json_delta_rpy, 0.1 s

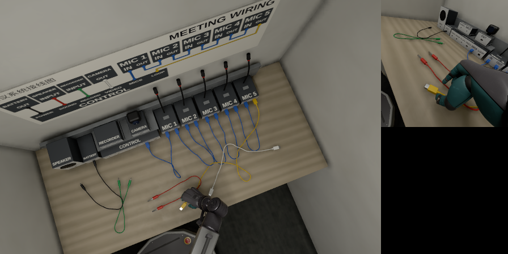R 461 -295 42, -17 29 -94, 90 44 -2, 13, tips 15 25 122, 15 70 123, 6 36 87, -8 31 79, -18 32 71. Base. Camera 560 -367 1404, 17 -7 -98, -42 -91 0

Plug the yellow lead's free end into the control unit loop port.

{"arm": {"position": {"x": -0.9, "y": 2.1, "z": -1.2}, "rotation": {"roll": 0.1, "pitch": 0.2, "yaw": 0.0}}}
